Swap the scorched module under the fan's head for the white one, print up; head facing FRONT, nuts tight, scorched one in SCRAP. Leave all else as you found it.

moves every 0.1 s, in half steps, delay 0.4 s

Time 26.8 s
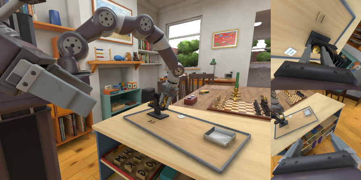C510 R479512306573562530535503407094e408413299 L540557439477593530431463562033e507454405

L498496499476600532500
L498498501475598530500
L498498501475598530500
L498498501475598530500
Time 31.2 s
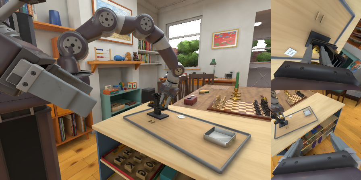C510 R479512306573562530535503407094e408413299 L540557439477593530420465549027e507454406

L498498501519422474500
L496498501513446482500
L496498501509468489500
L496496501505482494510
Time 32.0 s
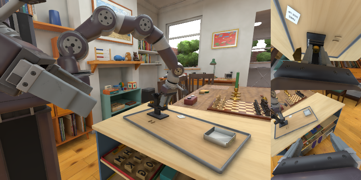C510 R479512306573562530535503407094e408413299 L540557439478593530419500441025e506455405

hold
L498498501491540513500
L498498501480582525500
L498498499475598530500
L498496499476596532500
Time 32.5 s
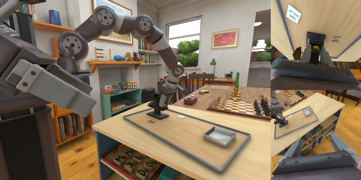C510 R479512306573562530535503407094e408413299 L540557439477593530420500439033e506455405

L498498499476598532500
L498498501476600532500
L498498501476600532500
L498496499475598530500
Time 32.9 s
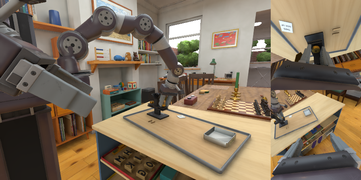C510 R479512306573562530535503407094e408413299 L540557439478593530403482483033e507454406

L498498499475596530500
L498498501476598532500
L498498501476598532500
L498498499475598530500
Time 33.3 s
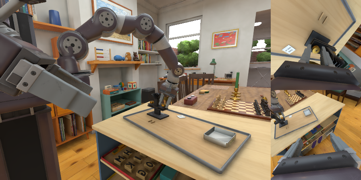C510 R479512306573562530535503407094e408413299 L540557439477593530425464555033e507454406

L498496499475598530500
L496496499478598531500
L498498501476598532500
L498498501476598532500
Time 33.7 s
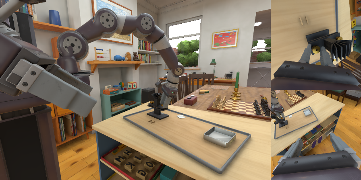C510 R479512306573562530535503407094e408413299 L540557439477593530490467594033e508453406

L498498501475598530500
L498498499475598530500
L496498499475598530500
L498496501477598530500
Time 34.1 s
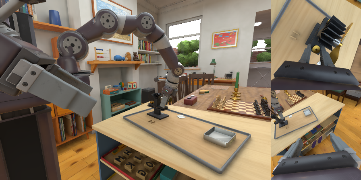C510 R479512306573562530535503407094e408413299 L540557439477593530561490578033e508453406

L498498501477598530500
L498498499476598532500
L498498499476600532500
L498498501477592530500
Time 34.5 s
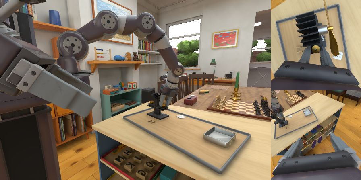C510 R479512306573562530535503407094e408413299 L540557439477593529597518517033e509452406

L498498501487558518500
L498496501
hold
L498498501499500498497
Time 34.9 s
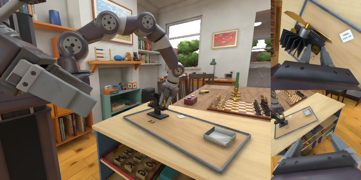C510 R479512306573562530535503407094e408413299 L540557439477593530576536446033e509452406

L498498501
L498498499500500500497
L498496499
L498498499500500500497
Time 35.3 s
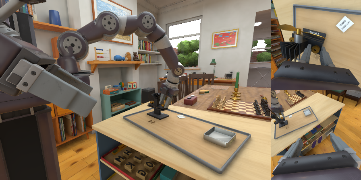C510 R479512306573562530535503407094e408413299 L540557439477593530556538426033e509452406

hold
L498498499501492498500
L498498499511458486500
L498498499519420474500
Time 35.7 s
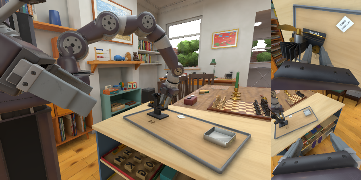C510 R479512306573562530535503407094e408413299 L540557439477593530556538426027e509452406

L498498501523400466496
L498498501523398466508
L498498501526398467500
L498496501526396467500
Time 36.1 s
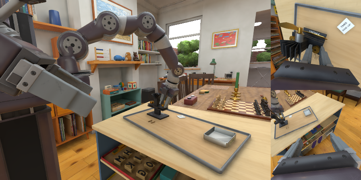C510 R479512306573562530535503407094e408413299 L540557439477593530566538435026e509452406

L498496499525398466500
L498498499525398466500
L498498499524398468500
L496498501524398468508
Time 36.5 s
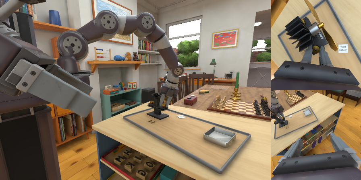C510 R479512306573562530535503407094e408413299 L540557439477593530597522505026e509452406

L496498501524398468508
L496496499526396467500
L498496499526398467508
L498498499526398467500
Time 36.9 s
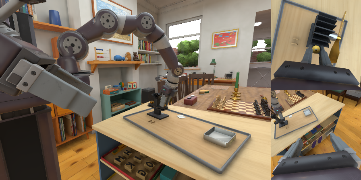C510 R479512306573562530535503407094e408413299 L540557439478593530568493573026e508453406

L498498501525396466500
L498498501526398467500
L498498501526398467500
L498498501525398466500
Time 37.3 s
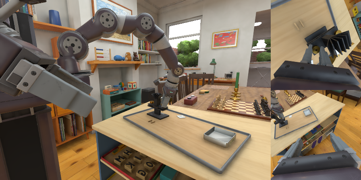C510 R479512306573562530535503407094e408413299 L540556439477593530497469595027e508453406

L498498499525398466500
L498498499525398466500
L498498499525398466500
L498498501524402468500
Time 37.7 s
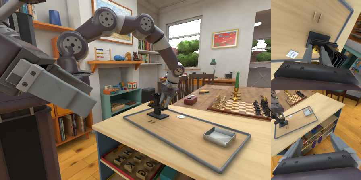C510 R479512306573562530535503407094e408413299 L540556439477592530426463557027e507454406

L498496501517422474500
L498498501513446482500
L498498501509468489500
L498498499505484494510
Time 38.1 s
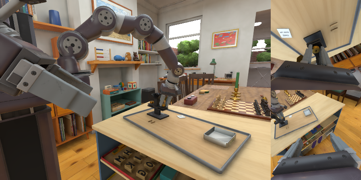C510 R479512306573562530535503407094e408413299 L540557439477593530403482483026e506455405

L498498499501494498508
hold
L498498501500500500500
hold
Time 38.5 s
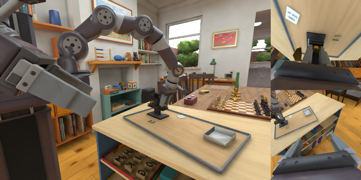C510 R479512306573562530535503407094e408413299 L540556439477593530418499442025e506455405

hold
hold
L498498499489540514500
L498496499480580525500
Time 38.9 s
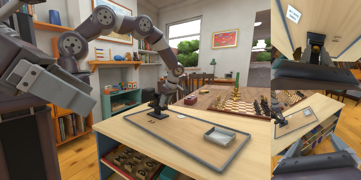C510 R479512306573562530535503407094e408413299 L540557439477593530420500440033e506455405

L498498499475598530500
L498496501475600530500
L496498499476600532500
L498496501478596531500
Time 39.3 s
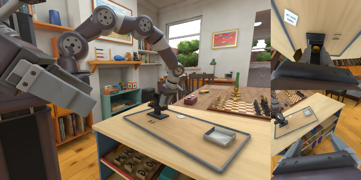C510 R479512306573562530535503407094e408413299 L540557439477593530410492456033e506455405

L498498499476598532500
L498498499476598532500
L498498501475598530500
L498498501475598530500
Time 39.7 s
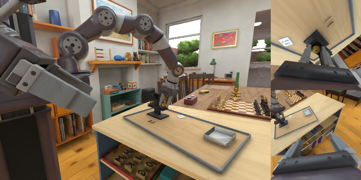C510 R479512306573562530535503407094e408413299 L540556439478593530410469529033e507454405

L498496501476598532500
L498498499476598532500
L498498499476598532500
L498498499475598530500
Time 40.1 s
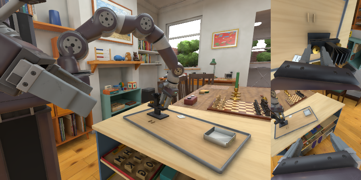C510 R479512306573562530535503407094e408413299 L540557439478593530462464585033e507453406

L498496501475600530500
L496498501475598530500
L498498501478598531500
L498498499478598531500
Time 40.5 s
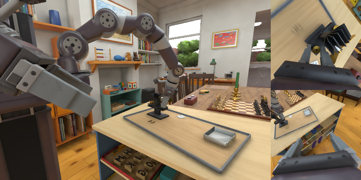C510 R479512306573562530535503407094e408413299 L540557439477593530536480591033e508453406

L498498499476598532500
L498496501475598530500
L498498501475598530500
L498498501475598530500
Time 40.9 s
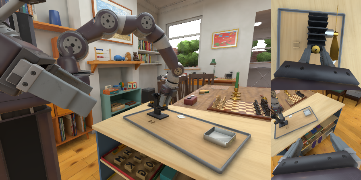C510 R479512306573562530535503407094e408413299 L540557439477593530590508543033e508453406

L498498499476600532500
L498498499477594530500
L498496499487558518500
hold
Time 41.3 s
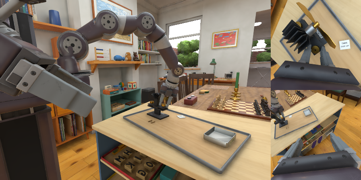C510 R479512306573562530535503407094e408413299 L540557439478593530591531471033e509452406

hold
L496498501499500498497
L496498501499500498496
L498498501500498500497
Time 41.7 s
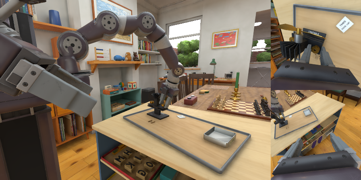C510 R479512306573562530535503407094e408413299 L540556439477593530556538426033e509452406

hold
L499498498500500500497
hold
L498498499501494498500
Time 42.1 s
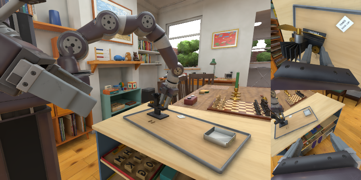C510 R479512306573562530535503407094e408413299 L540556439478593530556537426027e509452406

L498498499511458486500
L498498501519420474500
L498498501524402468496
L498498501525398466508
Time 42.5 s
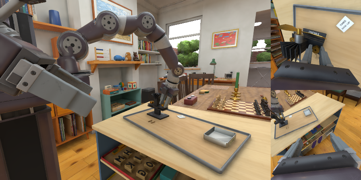C510 R479512306573562530535503407094e408413299 L540556439477593530556538427026e509452406

L498498501525398466500
L498498501525398466500
L498498499524398468500
L498498499524398468500
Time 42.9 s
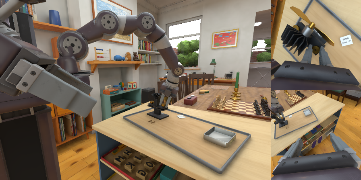C510 R479512306573562530535503407094e408413299 L540556439477593530592531476026e509452406

L498498499526396467500
L498498501526396467508
L498496501526398467508
L498496501525398466500
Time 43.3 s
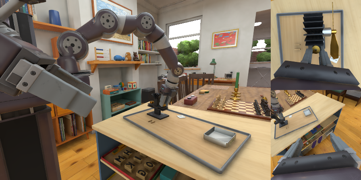C510 R479512306573562530535503407094e408413299 L540556439478593530586505550025e508452406

L498498501525398466508
L498498501526398467500
L498498501526398467500
L498498501526398467500
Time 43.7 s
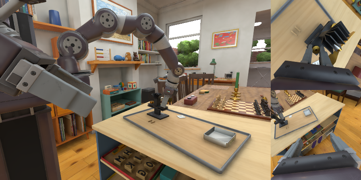C510 R479512306573562530535503407094e408413299 L540556439477593530526476594026e508453406

L498498499525396466500
L498498499525396466500
L498498499525396466500
L498498499525398466508
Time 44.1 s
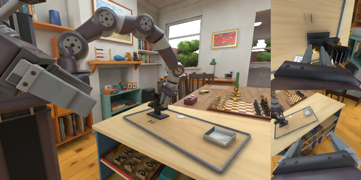C510 R479512306573562530535503407094e408413299 L540556439477593530449462578027e507454406

Re498500501 L498498501525398466500e502498501
L498498501524402468500
L498498501519422474500
L498498501513446482500
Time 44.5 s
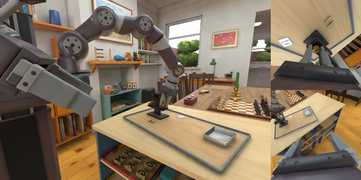C510 R479512306573562530535503407094e408413299 L540556439477593530405473512027e507454405

L498498501507468490500
L498498499505484494510
L498498499501492498508
hold
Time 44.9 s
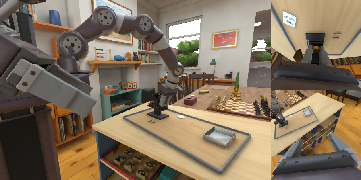C510 R479512306573562530535503407094e408413299 L540557439478593530414496450025e507454405

L498498501500500500500
hold
hold
L498496499491542513500
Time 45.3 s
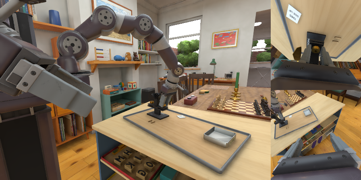C510 R479512306573562530535503407094e408413299 L540556439477593529421500439033e506454405

L498496499480582525500
L498498501475596530500
L498498501476598532500
L498498499476600532500
L498498499475598530500
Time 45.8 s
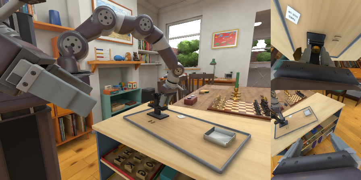C510 R479512306573562530535503407094e408413299 L540556439477593530414496449033e506454405

L496498499476598532500
L498496501476598532500
L498498501475598530500
L498498501475600530500
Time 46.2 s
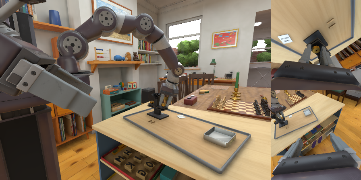C510 R479512306573562530535503407094e408413299 L540556439478593530407471520033e507454406

L498498499476598532500
L498498499478596531500
L498498499477596530500
L498496499475598530500
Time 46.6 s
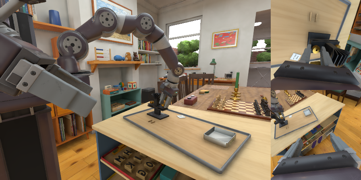C510 R479512306573562530535503407094e408413299 L540556439478593530454463581033e508453406

L498496501476598532500
L496498501476600532500
L498498501476598532500
L498498501475598530500
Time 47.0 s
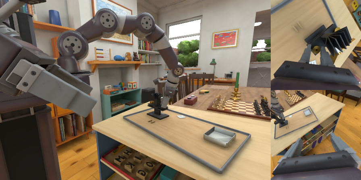C510 R479512306573562530535503407094e408413299 L540557439478593530527476593033e508453406

L498498499475598530500
L498496499477598530500
L498498499478598531500
L498498501476598532500
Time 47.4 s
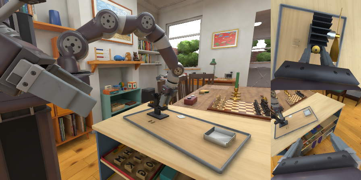C510 R479512306573562530535503407094e408413299 L540556439477593530586505552033e509452406

L498498501476600532500
L496498501477592528500
L498496499486556517500
L498496501495522506500
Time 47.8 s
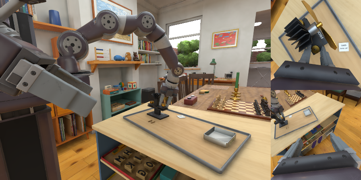C510 R479512306573562530535503407094e408413299 L540556439477593530594529480033e509452406

hold
L498498501500500500497
L498498499500498500496
hold
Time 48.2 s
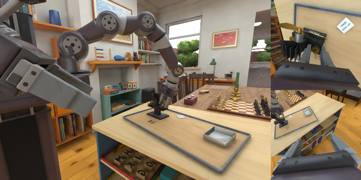C510 R479512306573562530535503407094e408413299 L540556439478593530558537427033e509451406

L498498501500500500497
hold
L498498501500500500497
hold
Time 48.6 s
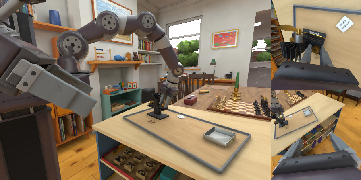C510 R479512306573562530535503407094e408413299 L540556439478593530556538426029e509452406

hold
L498498501501492498496
L498498501510458485508
L498498501519420474500
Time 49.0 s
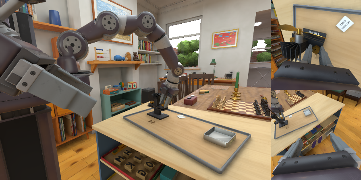C510 R479512306573562530535503407094e408413299 L540556439477593530556538426026e509452406

L498498501524402468500
L498498501526398467500
L498498501526398467508
L498496501526396467500
L498498499525398466500
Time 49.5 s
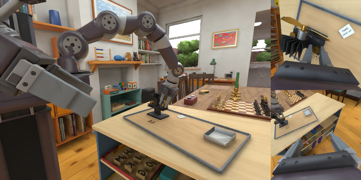C510 R479512306573562530535503407094e408413299 L540556439477593530578535449026e509452406

L498498499525396466500
L498498499526398467500
L496498501524396468508
L496498501526398467508
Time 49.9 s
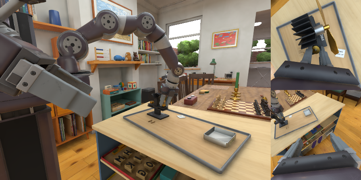C510 R479512306573562530535503407094e408413299 L540556439477593530596516524026e509452406

L498498501526396467500
L498496499526398467508
L498496499525398466500
L498496499525398466500
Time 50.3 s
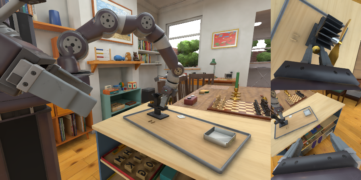C510 R479512306573562530535503407094e408413299 L540556439478593530553486584026e508453406

L498498501526398467500
L498498501524398468500
L498500501523398466500
L498498501525398466500
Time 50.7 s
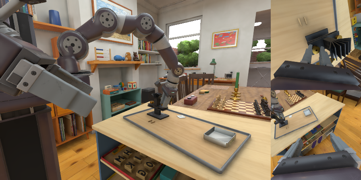C510 R479512306573562530535503407094e408413299 L540556439477593530476465591027e508453406

L498498501526398467500
L498498501526398467500
L498498501524402468500
L498498501519422474500
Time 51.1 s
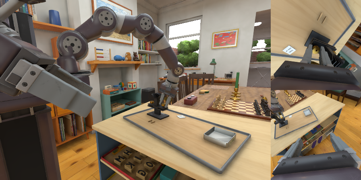C510 R479512306573562530535503407094e408413299 L540556439478593529415467541027e507454406

L498498501513446482500
L498498501509468489500
L498498501505484494510
L498498501503494497507
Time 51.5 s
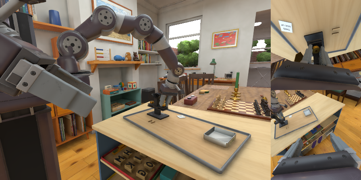C510 R479512306573562530535503407094e408413299 L540556439477593530407488465026e506455405

hold
L498498499500500500500
hold
hold
